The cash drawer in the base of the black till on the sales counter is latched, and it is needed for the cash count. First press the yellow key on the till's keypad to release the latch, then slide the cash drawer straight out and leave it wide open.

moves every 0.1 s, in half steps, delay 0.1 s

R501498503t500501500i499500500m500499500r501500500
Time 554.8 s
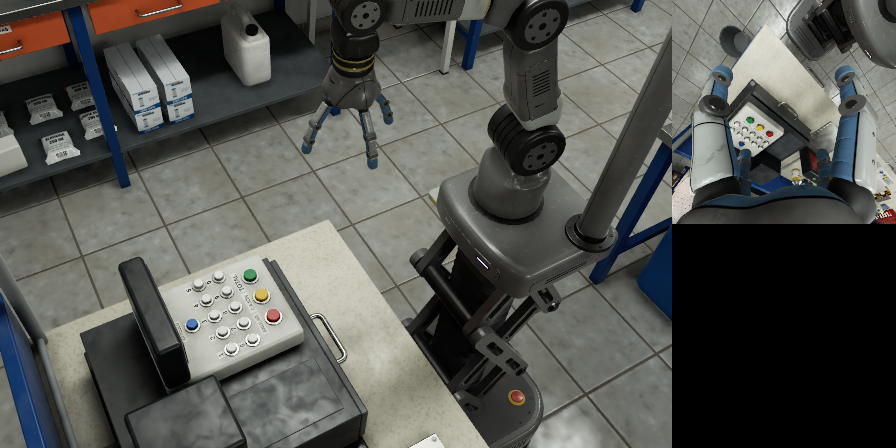C550 R510684448501600501549500413126t500427623i572500623m500572623r428500623e573641469

R499498497499500502500t500512500i488500500m500488500r512500500
R495496493497500505500
R490492481494500510500t500510499i490500499m500490499r510500499
R484490468491500516500t500507499i490500499m500490499r510500499
R477488455488500521500t500506500i489500500m500489500r511500500
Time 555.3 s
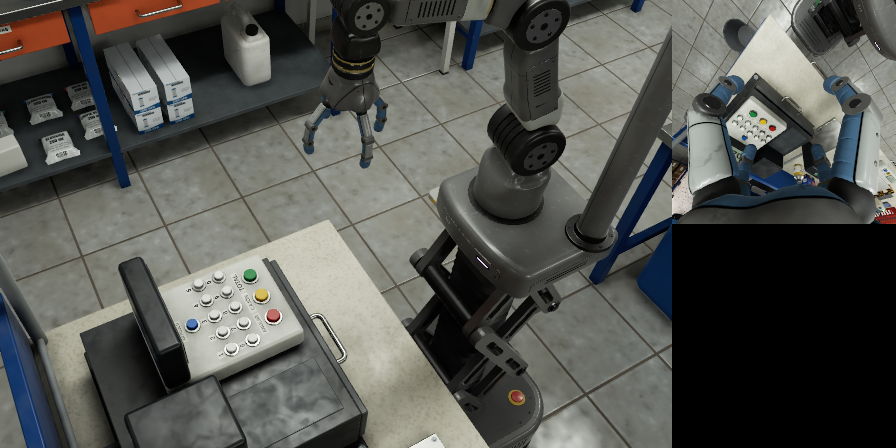C550 R507683443493600497549500413103t500442623i558500623m500558623r442500623e573640469

R470484444485500526500t500505500i488500500m500488500r512500500
R466482439483500530500t500506500i488500500m500488500r512500500
R467484437483498530500t500507500i488500500m500488500r512500500
R467484437481498529500t500508500i488500500m500488500r512500500
R467484437480500530500t500508500i488500500m500488500r512500500
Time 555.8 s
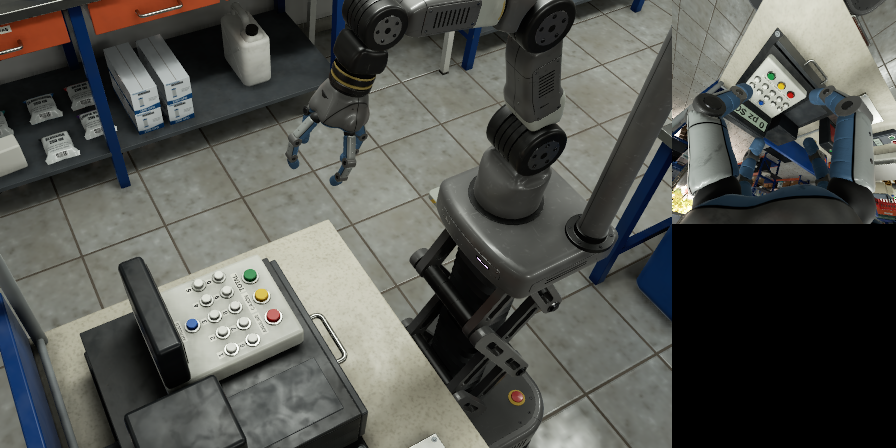C550 R497679425468593482550500413075t500452623i540500623m500540623r460500623e574640467

R470484444484500528500t500509500i488500500m500488500r512500500
R474486453487500523500t500512500i488500500m500488500r512500500
R480490466490500517500t500512500i495500500m500495500r505500500
R488494481493500512500t500512500i494500500m500494500r506500500
R495496493t500509500i498500500m500498500r502500500
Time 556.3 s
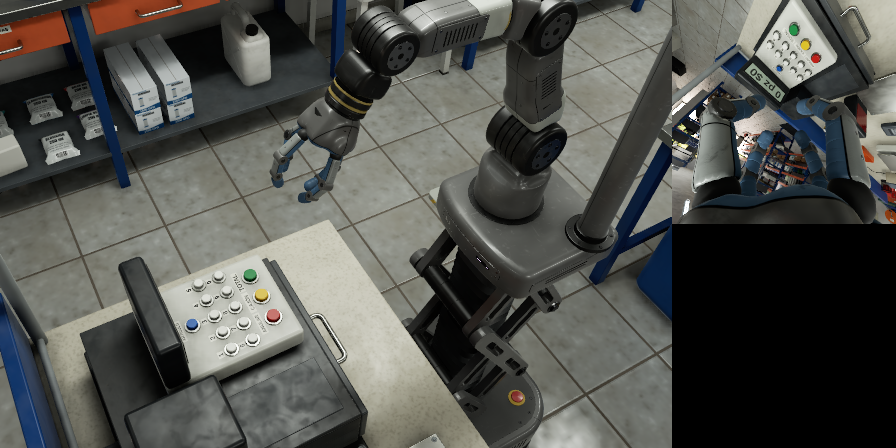C550 R490676413451583472550500413045t500469623i527500623m500527623r473500623e575640466

Rt500506498i487500496m500487496r513500496
Rt500505500i498500500m500498500r502500500
R501498503t500508498i489500496m500489496r511500496
Rt500499501i504500501m500504501r496500501
R501502503t500499501
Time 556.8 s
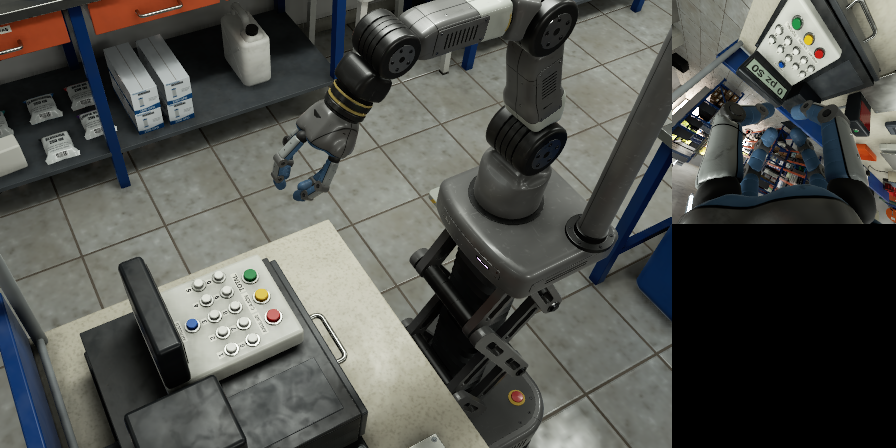C550 R490676412451582472550500413026t500478622i518500621m500518621r482500621e575641466

R501512503i506500502m500506502r494500502e502514501
R502524504e502530501
R502538504e502542501
R501546503e503542502
R501544503499500502500e503540502
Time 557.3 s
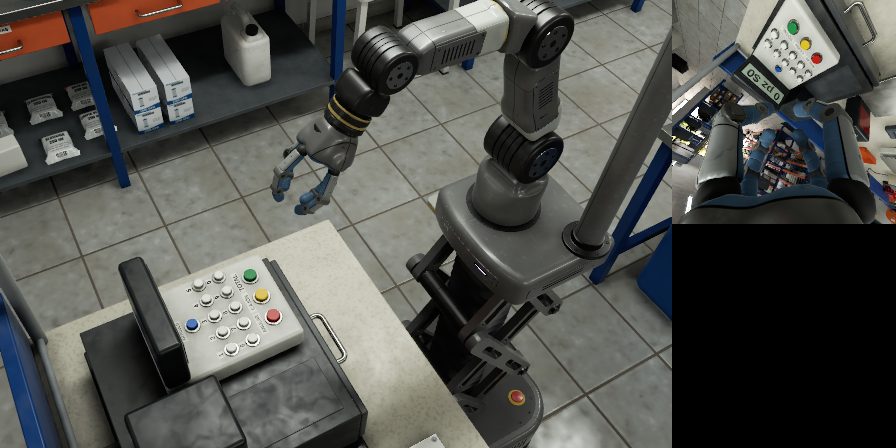C550 R490685412451582472550500413034t500476623i523500623m500523623r477500623e575648466

R501538503e502540501
R502534504e500542500
R501538503e500542500
R501538503e500542500
R501540503e500540500
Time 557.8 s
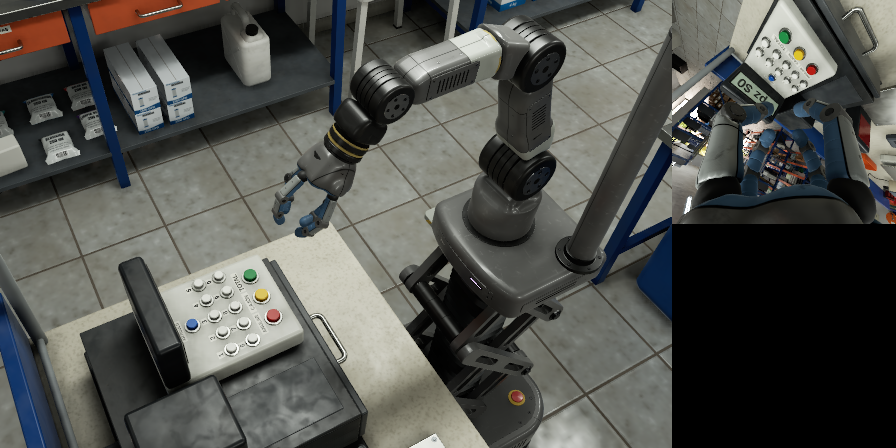C550 R490697412450582472550500413034t500476623i523500623m500523623r477500623e575659466

R501536503e500540500
R501534503e500540500
R501536503e500540500
R501538503e500540500
R502532504e500540500
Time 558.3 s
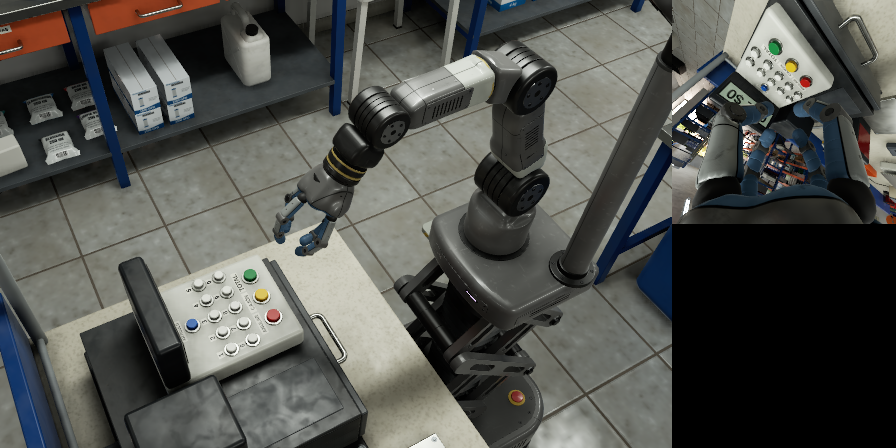C550 R490708412450582472550500413034t500476623i523500623m500523623r477500623e575671466

R502520504e498538499
R501508503
hold
hold
hold
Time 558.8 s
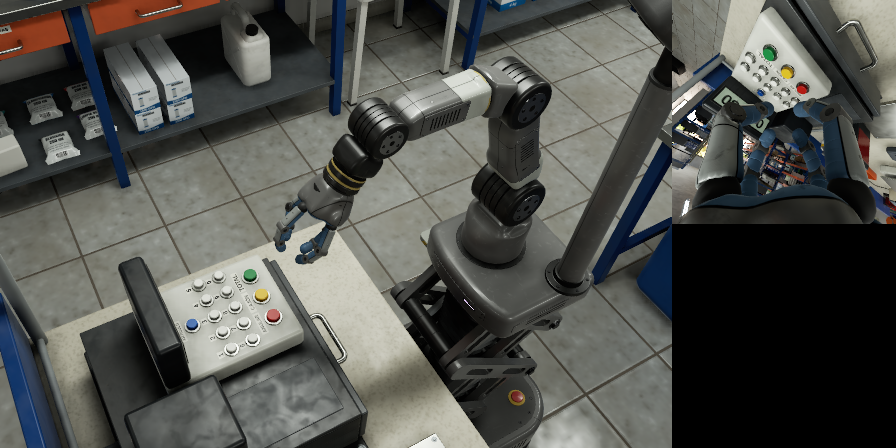C550 R490711412450582472550500413034t500476623i523500623m500523623r477500623e575675466

hold
R495502501
R487508499
R474516497
R463526493
R453536489
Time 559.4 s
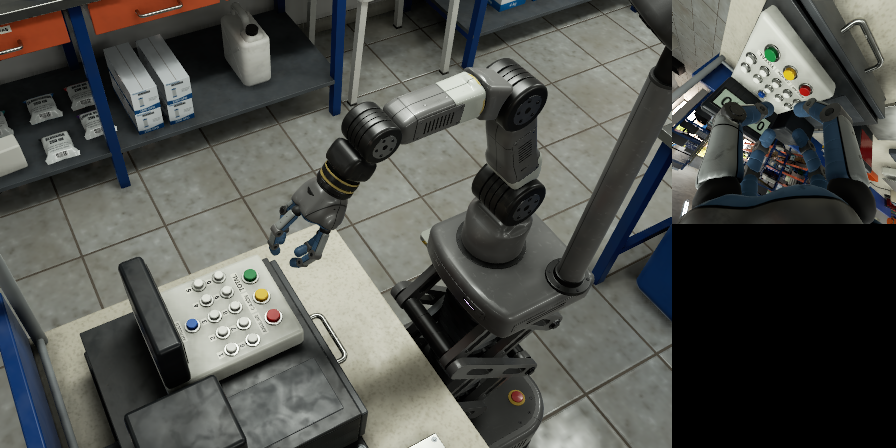C550 R486714411450582472550500413034t500476623i523500623m500523623r477500623e570677463

R450546490
R457552491
R465552494
R477544496
R488536500
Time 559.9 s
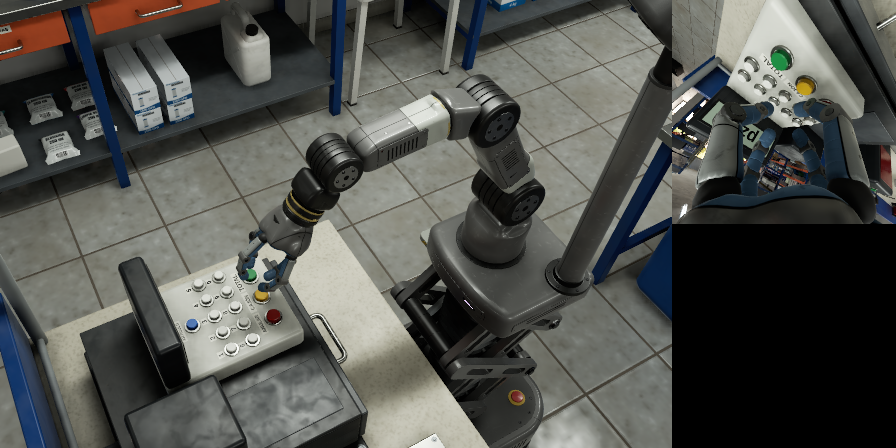C550 R474728408450582472550500413034t500476623i523500623m500523623r477500623e561681459

R495528501
R499520502
R501516503
R501512503
R499508502
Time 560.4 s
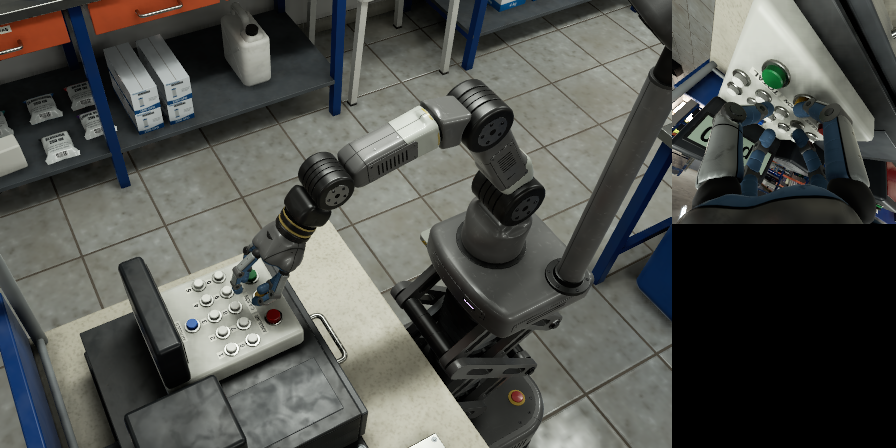C550 R473734408450582472550500413034t500476623i522500622m500523623r477500623e560682459

Ri503500501
Ri504500502
Ri505500502
R501500503i506500503
R503494502i507500503
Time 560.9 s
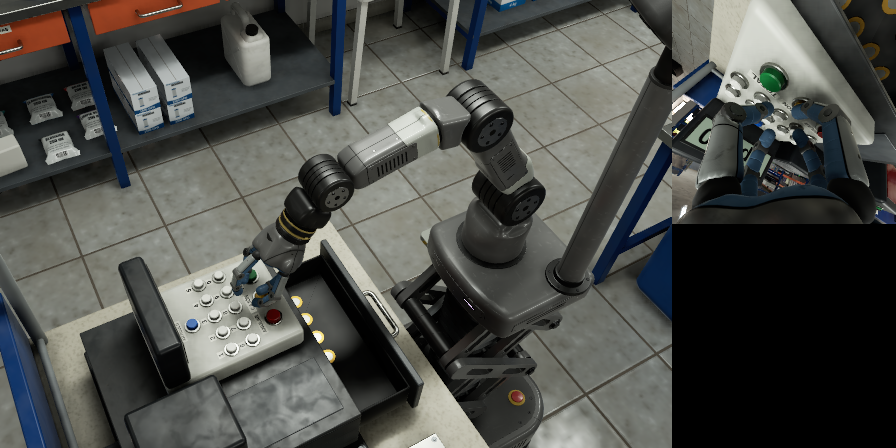C550 R473735408450582472550500413034t500476623i520500622m500523623r477500623e560682458

R510488503500498500500i507500503
R527480506502496501500i507500502
R545474510505494503500i507500502
R568476514510490506500i504500501
R585484516517484510500i498500499
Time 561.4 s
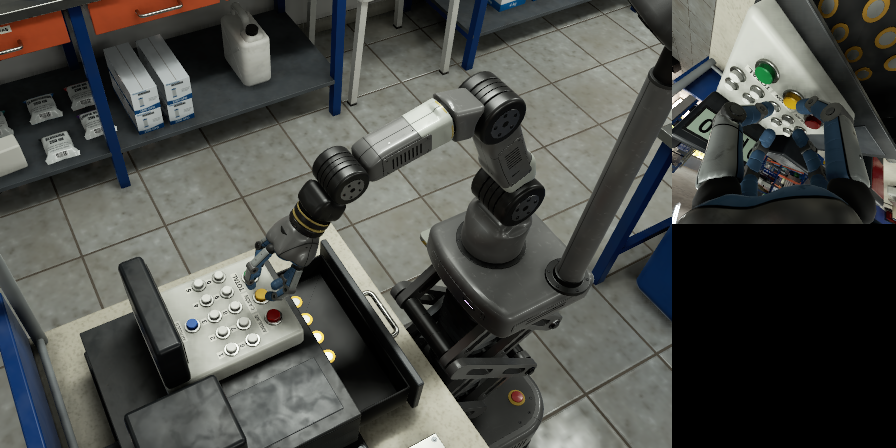C550 R482730409449582473554505416034t500476623i528500625m500523623r477500623e569678462

R597494520522480510500i496500498
R601500521522480510500
R601506521520480509500
R603512522522480510500i499500500
R601518521522480510500
